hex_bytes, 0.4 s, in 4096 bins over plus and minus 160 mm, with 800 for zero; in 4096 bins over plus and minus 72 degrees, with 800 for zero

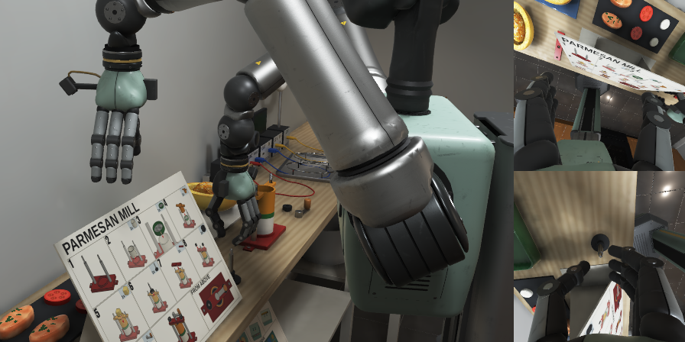R -28 580 1370, 0 100 0, 91 0 -41, 28, tips 0 -24 145, 23 22 147, 0 22 146, -23 22 146. L -199 321 1044, 0 100 0, 7 0 100, 126, tips 0 76 145, 23 -74 147, 0 -74 147, -23 -74 147. Base. Camera 697, 1 30 95, 100 -5 0

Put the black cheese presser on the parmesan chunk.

7FC80587C7D7803800C668008008008008008008008008008008008007FC7FD7FE800800800000800800800800800800800800800800800800800800800
